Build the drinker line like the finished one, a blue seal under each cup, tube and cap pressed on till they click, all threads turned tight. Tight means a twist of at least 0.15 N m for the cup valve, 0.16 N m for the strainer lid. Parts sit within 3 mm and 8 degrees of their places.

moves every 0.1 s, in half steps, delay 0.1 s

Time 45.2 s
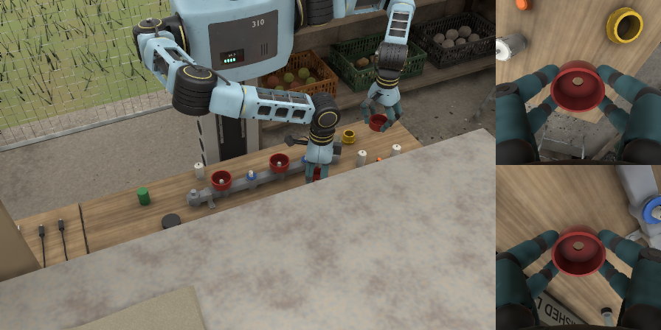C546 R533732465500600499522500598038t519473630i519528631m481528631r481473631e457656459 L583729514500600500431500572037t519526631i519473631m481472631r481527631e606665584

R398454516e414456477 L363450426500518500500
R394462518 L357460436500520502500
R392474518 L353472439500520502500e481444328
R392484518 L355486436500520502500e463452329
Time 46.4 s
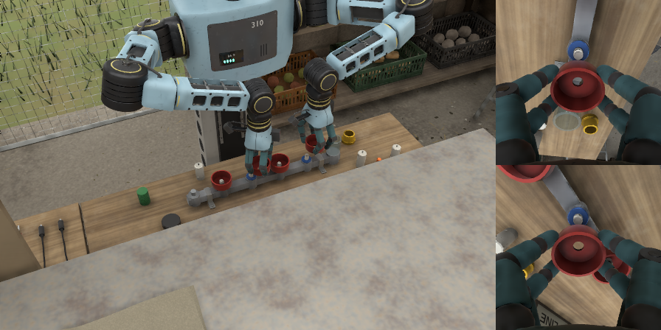C546 R499728471500600500522500598038t519473630i519528631m481528631r481473631e427650454 L537728491500600500448500585037t519526631i519473631m481472631r481527631e599653531

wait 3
R500500502 L500500502
hold
R500500502 L500500502
hold
hold
R490500504 L490500496
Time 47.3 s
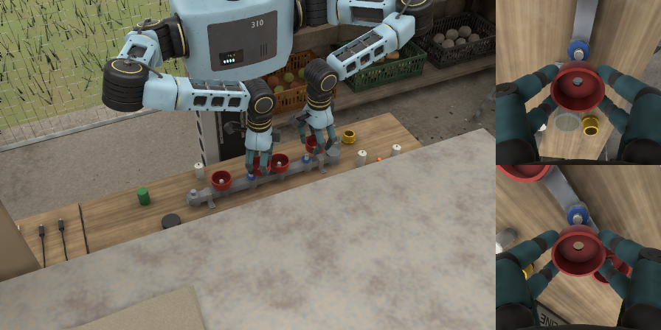C546 R499728471500600500522500598038t519473630i519528631m481528631r481473631e428650454 L537728491500600500448500585037t519526631i519473631m481472631r481527631e599653531

R480502506 L480502492
R470506507 L472506486
R466510507 L470508485
R472508504 L474508486
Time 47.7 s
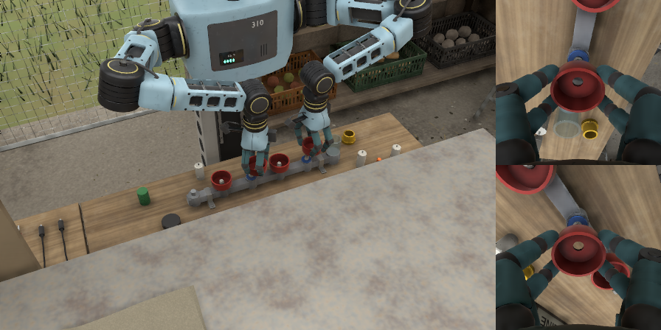C546 R495729471500600500522500598038t519473630i519528631m481528631r481473631e424650454 L534729489500600500448500585037t519526631i519473631m481472631r481527631e597654527

R482506504 L482506492
R492504504 L492504498
R496506504 L498506500
R498510502 L500510502
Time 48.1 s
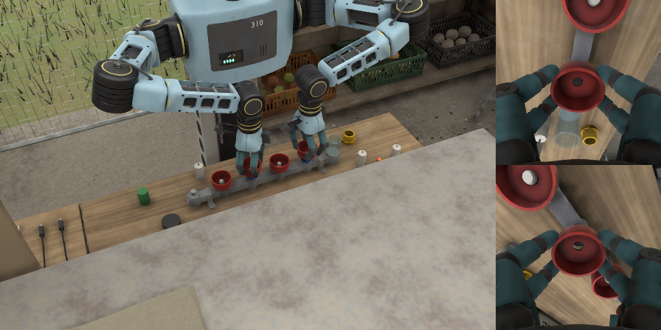C546 R493730472500600500522500598038t519473630i519528631m481528631r481473631e422651455 L532731488500600500448500585037t519526631i519473631m481472631r481527631e595654524

R498514502 L500514502t500488497m500521493
R500518502 L498518502
R500520502 L498520502
R500520502 L500520502
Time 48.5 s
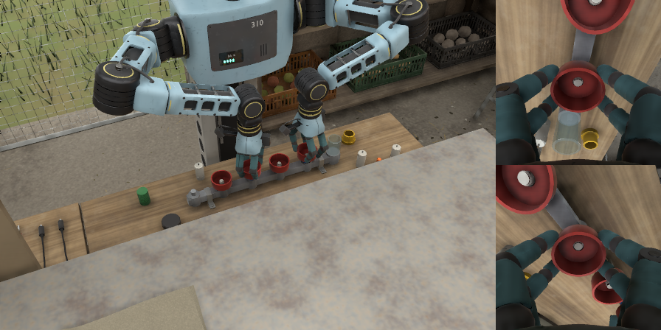C546 R493733472500600500522500598038t519473630i519528631m481528631r481473631e423652454 L531734488500600500448500585037t519526631i519473631m481472631r481527631e595656524

R498518502 L500516502
R498512502 L500512502
R498508502
R498506502 L500504502
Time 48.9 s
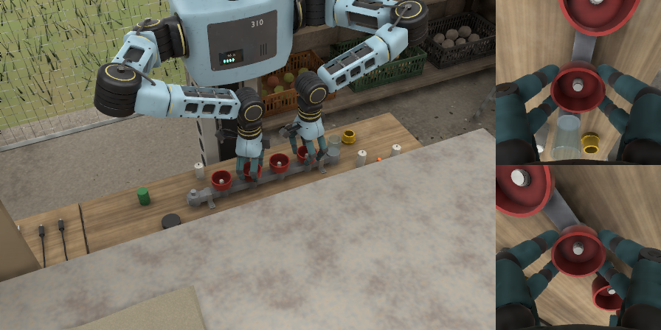C546 R493735472500600500522500598038t519473630i519527630m481527631r481473631e423653454 L532735488500600500448501585037t519526631i519473631m481472631r481527631e595657523

R500500500 L500500502
hold
hold
R498500502
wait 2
Rt500508499i501487497m501486497r501514497 Lt500491498i500515496m500515496r500485496
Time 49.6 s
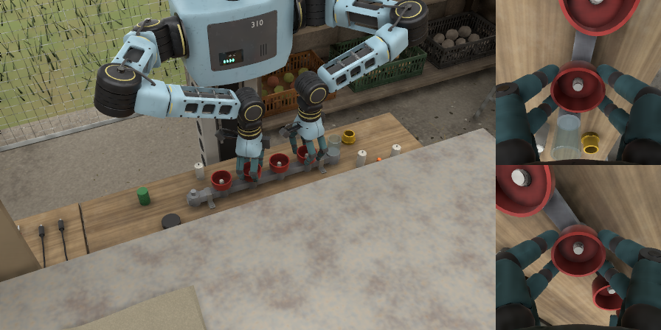C546 R492735472500600500522500598039t519472630i519528631m481528631r481472631e423653454 L532735488500600500448500585038t519526631i519472631m481472631r481527631e595657523

R500498502t500503499i500496499m500495499r500505499 L500498502t500497499i500505499m500505499r500495499
Rt500499500i500501500m500501500r500499500 Lt500501500i500499500m500499500r500501500
R500494502t500497500i500503500m500503500r500497500 L498494502t500503500i500497500m500497500r500503500
R498482502t500496500i500504500m500504500r500496500 L498480502t500505500i500495500m500495500r500505500
R498464500500496500500 L502462502500496500500t499507500i500494500m500494500r500506500
R498448492500474500500i500503500r500497500e488474506 L522444504500472500500i500496500m500496500e517472530
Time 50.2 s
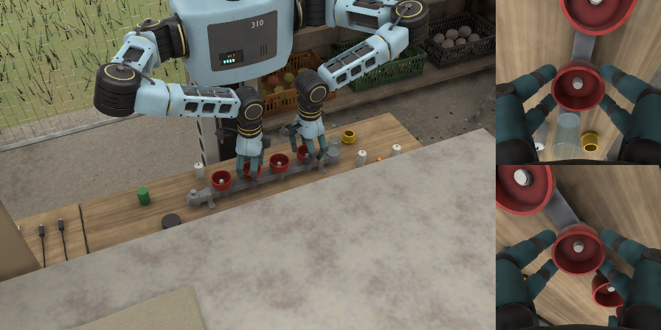C546 R492732472500600500522500598047t519468630i519531631m481532631r481469631e422652454 L532732488500600500447500585047t519531631i519468631m481467631r481532631e595655524

R500442480500448500500t500498500m500502500e484474506 L544438507500444500500t499503500m500499500r500502500e527470550
R501456470500420500500r500498500e484484504 L568448511500414500500e535476567
R501474462500402500500e488498502 L584466515500396500500
R501490458500392500500e490506500 L590484514502386500500
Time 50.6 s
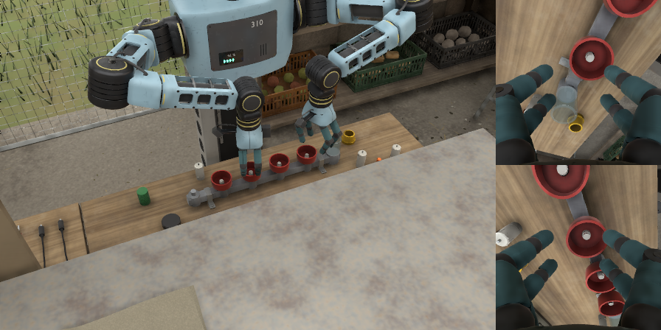C546 R493724467500600500481500598050t519467630i519533630m481533631r481467631e420649455 L542723489500600499416500555052t518534631i519466631m481466631r481534631e601651535

R499498456498388500500t500499501i500501501 L592492514502382500500
R499502456498388500500 L594496514502382500500
R499506456498388500500 L594500516500382498500
R499508458498388500500 L594504516500382498500
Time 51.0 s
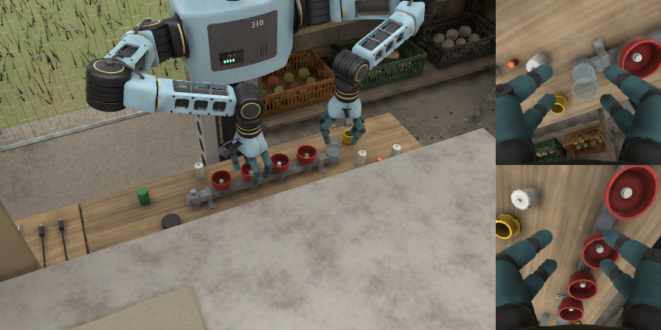C546 R493724459500600500425500566052t519466631i519534631m481533631r481466631e418651455 L558722491499600500401499487052t518534631i519466631m481466631r481534631e607654549

R499508458500386500500 L594506516502382498500
R499510456500386500500e502510498 L594508514502380498500e509514560
R499510456500388500500e502508498 L592510514502382498500e505512554
R499512456498390498500e504510498 L592512514500384498500e503512550
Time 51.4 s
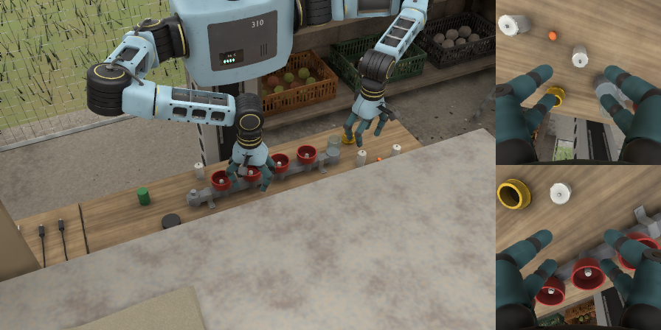C546 R493726451500600501400500504052t519466631i519534631m481533631r481466631e418653455 L575724493499600500434499425052t518534631i519466631m481466631r481534631e609657561

R497512458498394498500e502512498 L588516514500388498500
R497510464498404498500 L576518513500400498500
R497510470498420500500 L564520511502418498500
R498506480500442500500 L544518507502442498500
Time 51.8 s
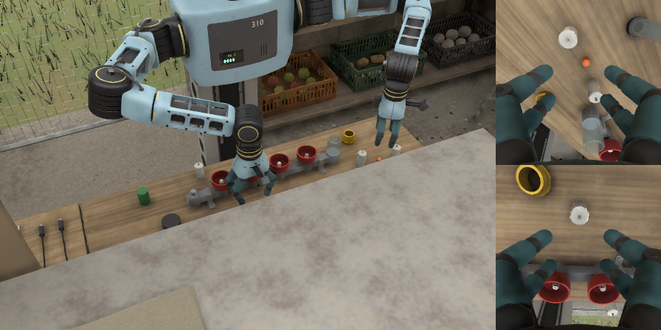C546 R493728445500600500415500448052t519466631i519534631m481533631r481466631e419655454 L589727495499600500489500401052t518534631i519466631m481466631r481534631e609660569

R498504486500462500500 L528516506500464498500
R498502494 L512510504500482498500
R498500498498492500500
hold
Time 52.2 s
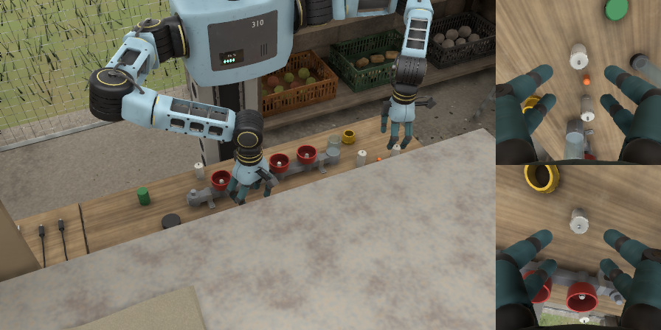C546 R493729443500600500425500434052t519466631i519534631m481533631r481466631e419656454 L593729496500600500506500400052t518534631i519466631m481466631r481534631e609661570

L498500500
hold
R498502502 L498502500
R498512502 L496510500
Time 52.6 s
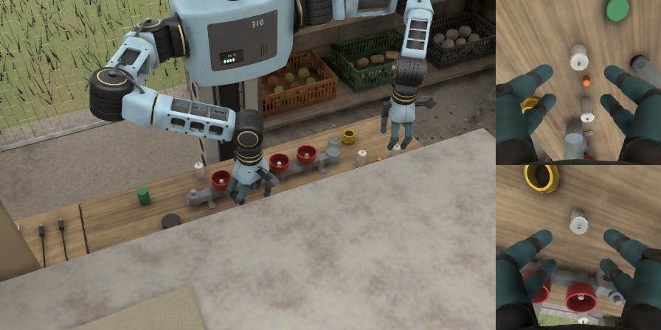C546 R493729443500600500425500434052t519466631i519534631m481533631r481466631e419656454 L593729496500600500506500400052t518534631i519466631m481466631r481534631e609661569

R498526502 L494524500
R498542500 L494540500
R496552500 L496550500
R498546500 L498546500
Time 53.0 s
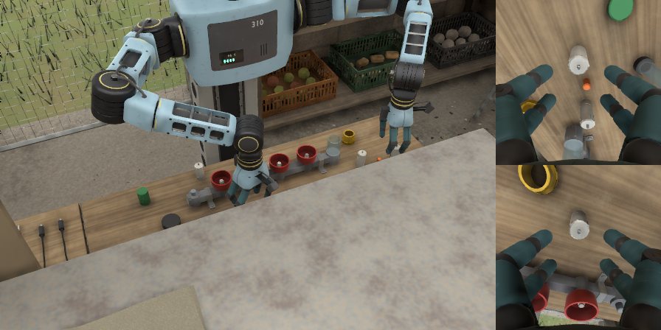C546 R493735443500600500425500434052t519466631i519534631m481533631r481466631e420659454 L592735495500600500506500400052t518534631i519466631m481466631r481534631e609662568

R498534502 L498532502
R498518502 L498516502
hold
hold
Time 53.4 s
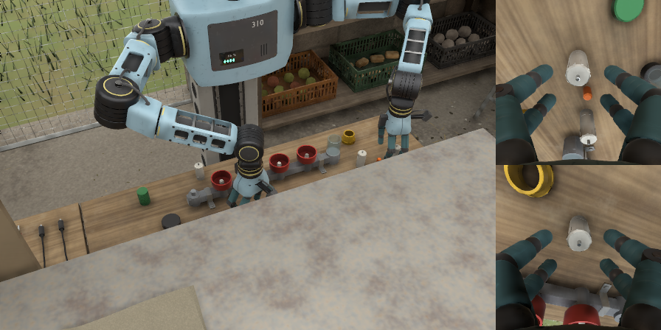C546 R493740443500600500425500434052t519466631i519534631m481533631r481466631e421661454 L592740495500600500506500400052t518534631i519466631m481466631r481534631e609662567

hold
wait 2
Rt500512500i500488500m500488501r500512501 Lt500488500i500512500m500512500r500488500
hold
Rt500512500i500487500m500488500r500512500 Lt500488500i500512500m500512500r500488500
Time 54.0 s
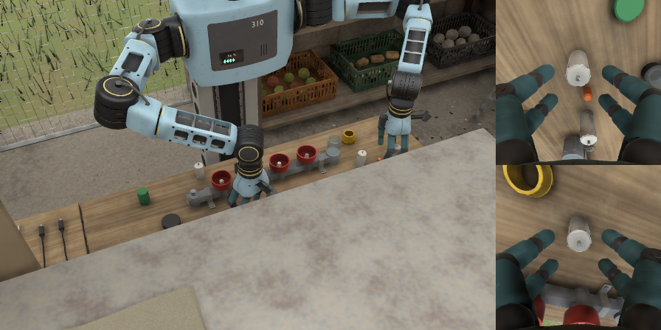C546 R493740443500600500425500434036t519474631i519527632m481526631r481474632e421661454 L592740495500600500506500400037t518526631i519473631m481473631r481527631e609662567

Rt500512500i500487500m500488500r500512500 Lt500488500i500512500m500512500r500488500
Rt500506498i500490497m500491497r500509497 Lt500498499i500504499m500504499r500496499
Rt500504500i500495500m500496500r500505500 Lt500491497i500515495m500514495r500486495
Rt500507497i500490496m500492497r500508497 Lt500484493i500525488m500523489r500476489
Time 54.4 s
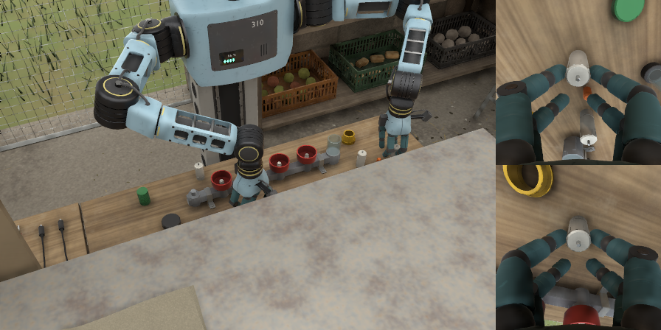C546 R493740443500600500425500434020t519481631i519518631m481515630r481484630e421661454 L592740495500600500506500400021t518518630i519482630m481484630r481516630e609662567

Rt500515494i500479491m500482492r500518492 Lt500480491i500530485m500528486r500472486
Rt500522490i500468483m500473485r500527485 Lm500519490r500481490
Ri500467482 Lt500480492i500530485
R498490502m500482490r500518490 L498490502
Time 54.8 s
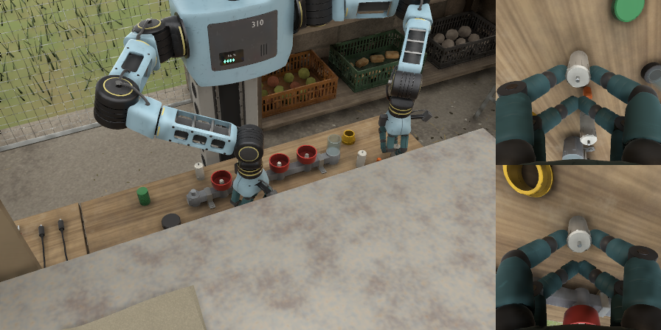C546 R493740443500600500425500434017t519484630i519518631m481505626r481495626e421661454 L592740495500600500506500400018t518516629i519483630m481495626r481505626e609662567

R498474502500498500500 L498472502m500516491r500484491
R496454510500480498500 L482446498500490500500
R494438522500448498500 L456420489500474500500
R491434534500416500500e484468506 L422410479500456500500e499468464
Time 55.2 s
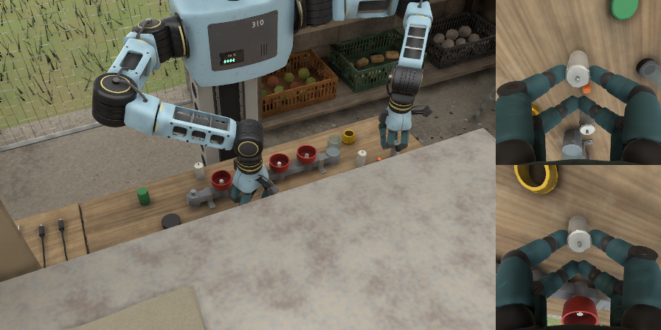C546 R493733444501600500433500426017t519484630i519517631m481505627r481495627e419658454 L590732495500600500511500401018t518516630i519482630m481495626r481505626e609661567

R489440540500398500500e486470506 L393414472500440500500e497458440
R489450542500388502500 L373428468500430500500
R489456544500386500500 L363442466500424500500
R489462544500384500500 L357454464500420502500
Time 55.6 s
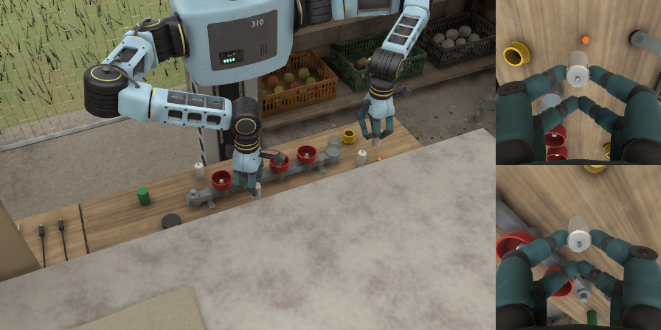C546 R491724451500600499491499400017t519484630i519517631m481505627r481495627e416654455 L570719489501600500548499412018t518516630i519482630m481495626r481505626e608654556

R489466546500384500500 L355462462500418502500e462452383
R491472546500384502500 L355472462500418502500
R491478544502388502500 L355484464500418502500
R491484540502396502500 L367500468500426502500
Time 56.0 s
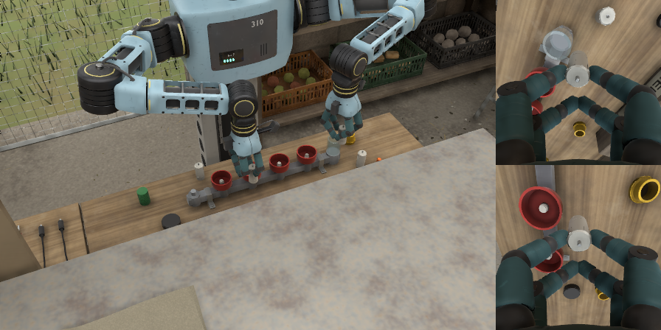C546 R490719459500600499556499417017t519484630i519517631m481505627r481495627e414652456 L546714483501600500584499445018t518516630i519482630m481495626r481505626e600646535

R493492536502410500500e496496502 L387516472500438502500
R494500528500430500500 L418528481500454502500
R496508520500454500500 L452532491498472502500
R498510512500474500500 L478526496
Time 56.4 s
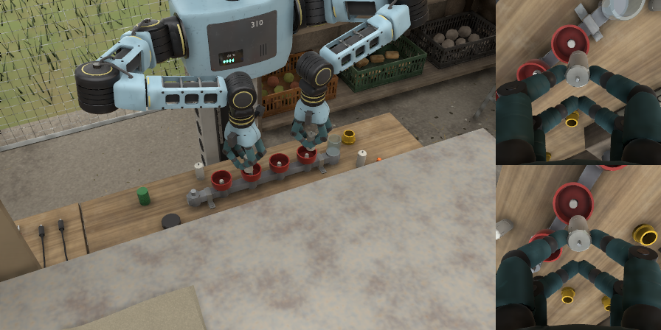C546 R488718464500600500587500451017t519484630i519517631m481505627r481495627e413652456 L530717479501600501596499473018t518516630i519482630m481495626r481505626e591645522

hold
hold
L498502502500500502500
hold
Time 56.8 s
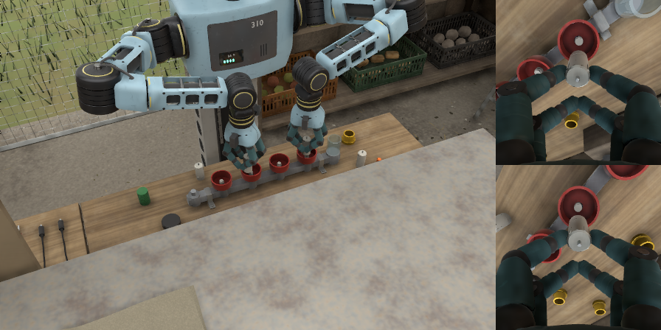C546 R488719464500600500589500455017t519484630i519517631m481505627r481495627e413653456 L529719479500600500597500475018t518516630i519482630m481495626r481505626e590646521

L500500502
R502500506 L502500504e500494502
R504502510 L502502512
R508504516 L502504518
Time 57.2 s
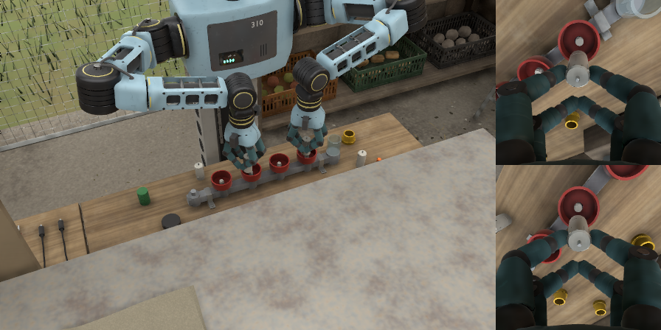C546 R489719465500600500589500455017t519484630i519517631m481505627r481495627e414653456 L530720479500600500597500475018t518516630i519482630m481495626r481505626e591645521

R508508520 L502508524
R508510518 L504512522
R506514514 L504514516
R504516508 L502516510
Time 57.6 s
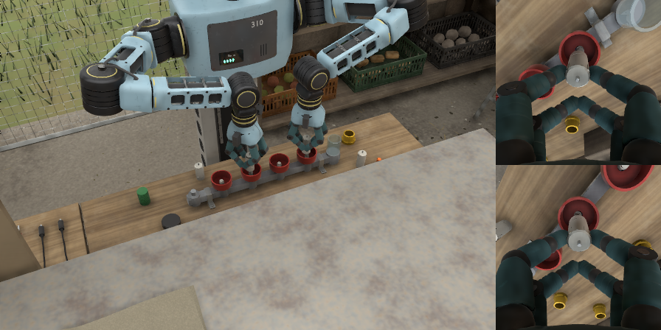C546 R490721467500600500589500455017t519484630i519517631m481505627r481495627e416653455 L530722483500600500597500475018t518516630i519482630m481495626r481505626e592646523

R502520504 L500520506
R500520502 L498520502
R498518502 L498520502
R498516502 L500516502
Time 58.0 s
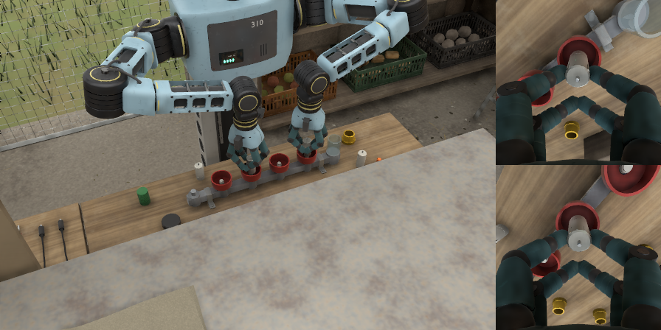C546 R491725468500600500589500455017t519484630i519517631m481505627r481495627e416655455 L530725483500600500597500475018t518516630i519482630m481495626r481505626e592647522

R498512502 L500514502
R500510502
L502512502
Lt500483493i500531484
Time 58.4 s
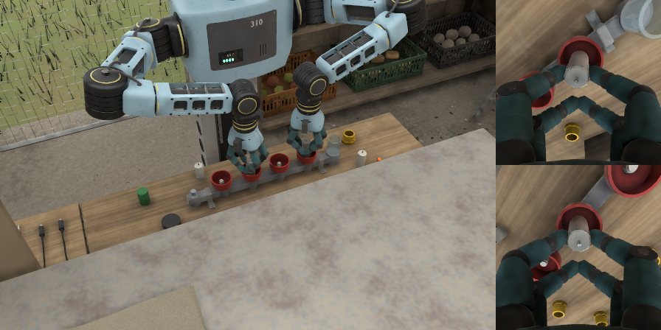C546 R490726468501600500589499455017t519484630i519517631m481505627r481495627e417656455 L530726483500600500597500475017t518515629i519482630m481495626r481505626e592648522

hold
hold
L502490502
L502472500
L498466490
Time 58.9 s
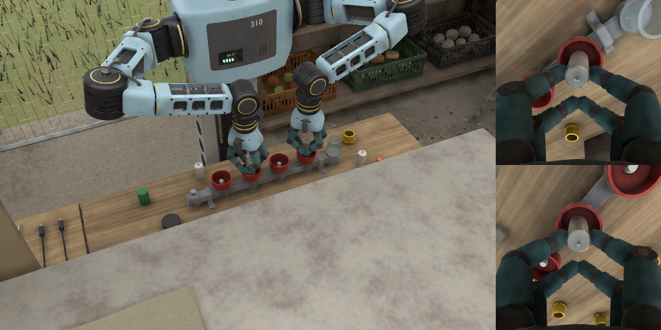C546 R490726468501600501589500455017t519484630i519517631m481505627r481495627e416656455 L530724483500600501597500475018t518516630i519482630m481495626r481505626e592647522

L494472480
L492484478
L494494482
hold
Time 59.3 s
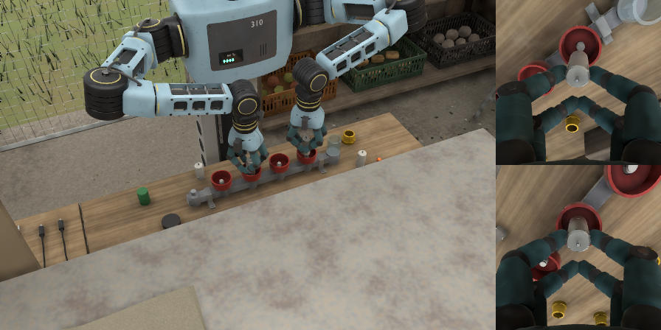C546 R490726468501600501589500455017t519483630i519517631m481505627r481495627e416656455 L529721480500600500597500475018t518516630i519482630m481495626r481505626e590646521

hold
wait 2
L502502506
L504504512
L506506518
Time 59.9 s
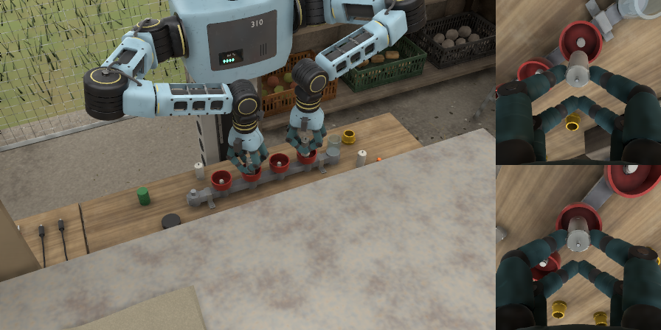C546 R490726468501600500589500455017t519483630i519517631m481505627r481495627e416656455 L529721480500600500597500475018t518516630i519482630m481495626r481505626e591646521

L508508520
L506512516
L504516512
L502520506
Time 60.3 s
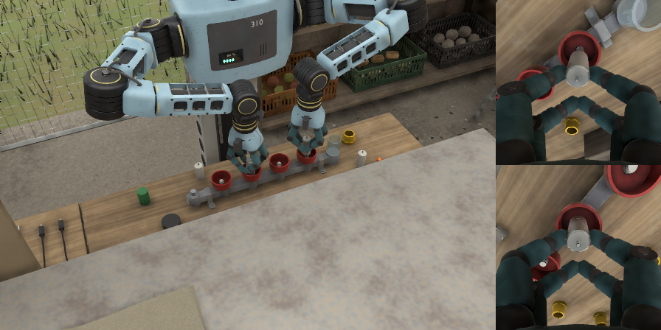C546 R490726468501600500589500455017t519483630i519517631m481505627r481495627e416656455 L530723482500600500597500475018t518516630i519482630m481495626r481505626e592647523

L500522502t501482493i499531483
L500520502
L500518500
L500514500
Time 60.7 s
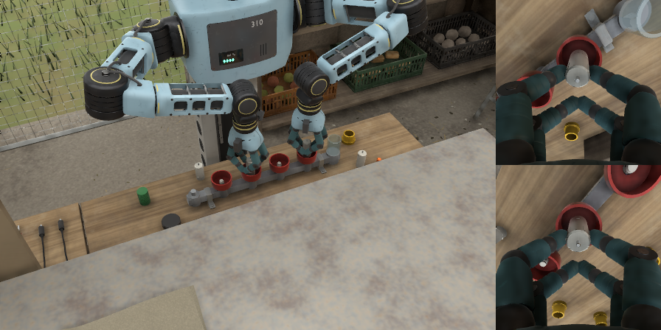C546 R490726468501600500589500455017t519483630i519517631m481505627r481495627e416656455 L530726483500600500597500475018t519516630i519482630m481495626r481505626e592649522

L498512500
hold
L498510500
Li499529485
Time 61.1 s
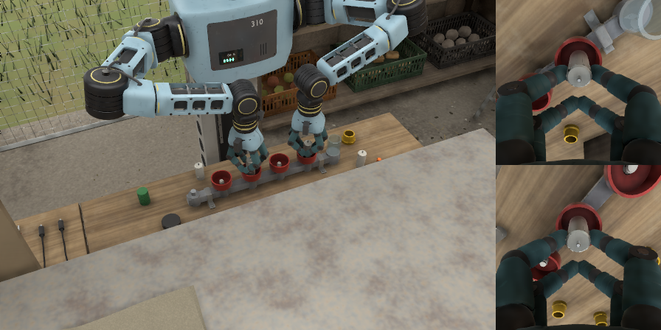C546 R490726468501600500589500455017t519483630i519517631m481505627r481495627e416656455 L531727483500600500597500474017t519517630i519484630m481495626r481505626e592649522

hold
hold
R498504502500524500500t500523489i500464478m500478486r500522486 L494510502498522500500t499477490i500533481m500520488r500480488
R494504504500550500500t500524489i500463477m500478485r500522485 L490510504498550500500t499477489i500534480m500521487r500479487e496500494
R490504508500588500500r500523485 L486510508498586502500e494500494
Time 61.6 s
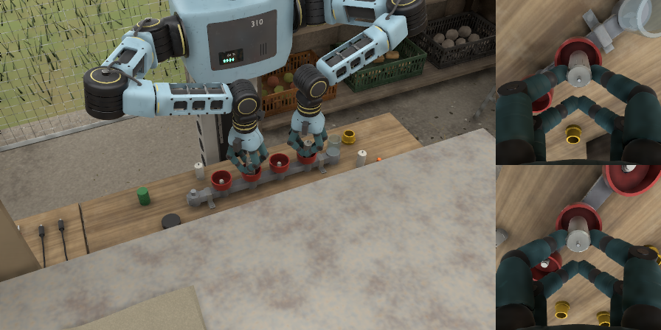C546 R490726468501600500584500445017t519484630i519516631m481505627r481495627e416656455 L530727483501600500593499464017t518517630i519484630m481495626r481505626e591649521

R488504514500616502500 L482510510500614502500t500477489
R488504518500634502500e500496502 L482510516500632502500
R492504520500640502500 L484510520500640502500
R496504522500640500500 L490510522498642502500
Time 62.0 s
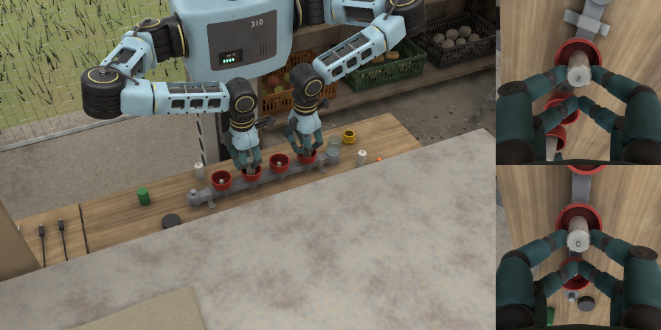C546 R488726471500600500526500403017t519484630i519517631m481505627r481495627e415655455 L528727485501600500546500411017t519517630i519484630m481495626r481505626e591649521

R500504524500640500500 L494510524498642502500e510506508
R504504522500642500500 L500510524500642502500e508506508
R508504522500642502500 L504510524500642502500e510504512
R512504520502642502500 L508510522500642502500
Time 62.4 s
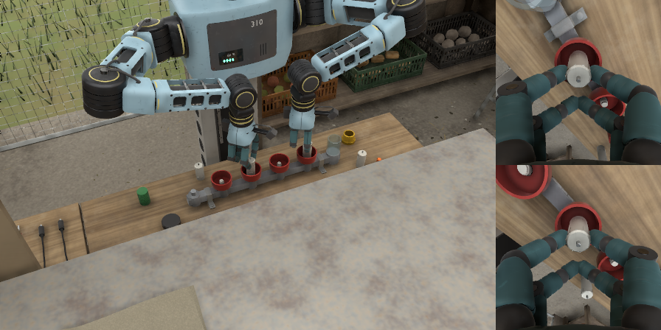C546 R489726474501600500446500416017t519484630i519517631m481505627r481495627e416655455 L527727489501600500464500407017t519517630i519483630m481495626r481505626e592649522

R516504516502642500500 L512510520500642502500
R520504512502642500500e524498496 L516510516502642500500
R520504508500642500500 L520508514502644500500
R522504504500642500500 L522508508502644500500
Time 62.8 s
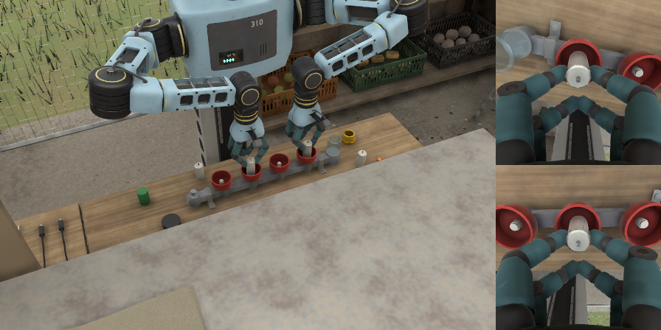C546 R492726476500600500401500485017t519484630i519517631m481505627r481495627e421655454 L530727492501600499406500465017t519516629i519483630m481495626r481505626e595650525

R522504500502642500500 L522510504502642500500e516504520
R522504496502640500500 L522510498502642500500e512504516
R520504492502640500500 L522508494502642500500e508504512
R516504488500640500500 L520508488502642500500e506506508
